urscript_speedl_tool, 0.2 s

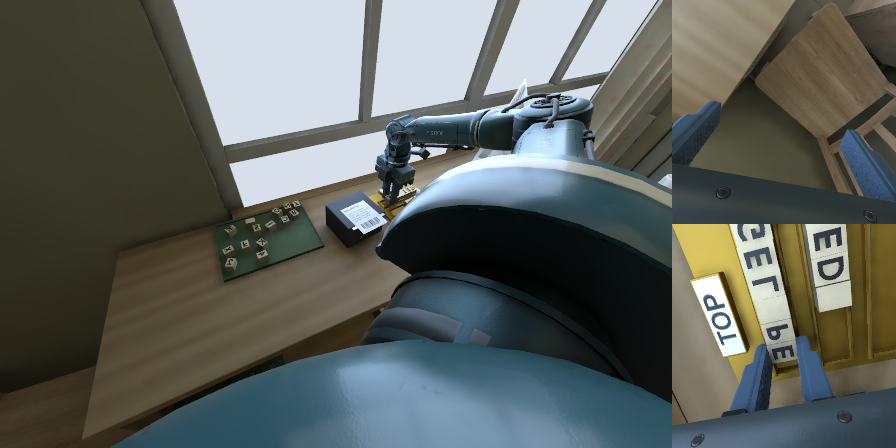R 162 479 595, 1 100 0, 52 0 -86, 23. L -507 243 124, 0 100 0, -65 0 -76, 110. Base. Head -50 45. Camera 1293, 0 71 71, 100 0 0

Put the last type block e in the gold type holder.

speedl(in_tool([-0.001, 0.000, 0.004, 0.00, 0.00, 0.00]), a=5) # right
rq_move(167) # right
speedl(in_tool([0.000, 0.000, 0.000, 0.00, 0.00, 0.00]), a=5) # left
rq_move(0) # left
set_base([0.000, 0.000, 0.00])
set_head([0.00, 0.00])
